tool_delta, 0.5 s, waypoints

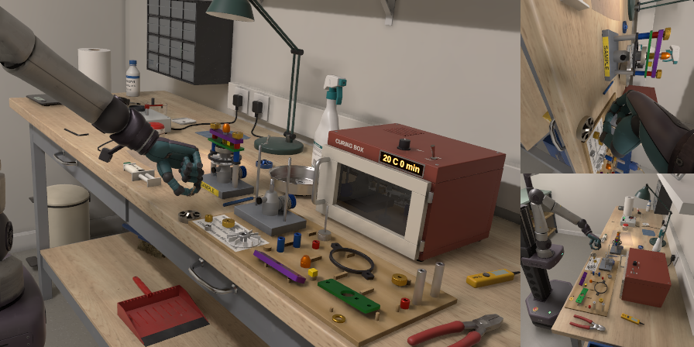R -111 410 1084, 54 70 -46, 61 5 79, 0, tips 18 38 106, 19 52 108, 6 45 63, -10 43 56, -22 42 51. Base. Camera 456, 2 31 95, 100 -7 0

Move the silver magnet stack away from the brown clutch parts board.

R441528386500516500500t500505497i501495497m500500500r500500500l501499501
